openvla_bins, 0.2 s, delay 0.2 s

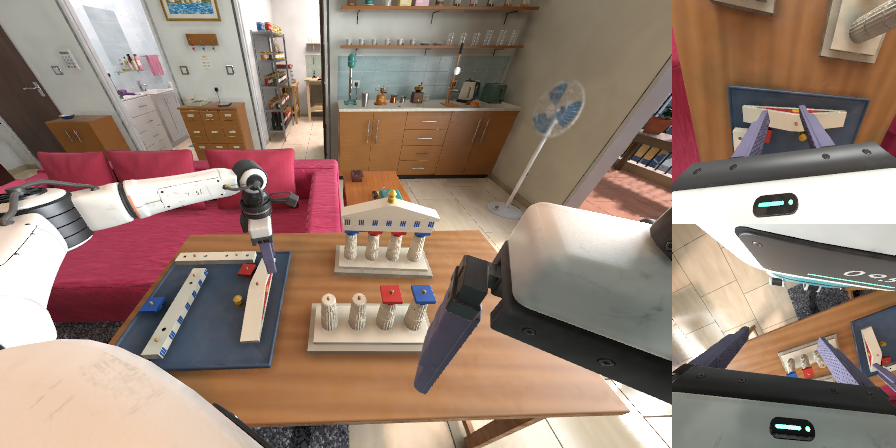R 138 149 167, 0 79 61, -87 -30 39, 128. L -185 103 638, 0 79 61, 27 59 -76, 56. Base. Camera 594, 0 -79 -61

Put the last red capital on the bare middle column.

128 128 128 128 128 128 255 100 129 144 128 150 145 111 128 128 128
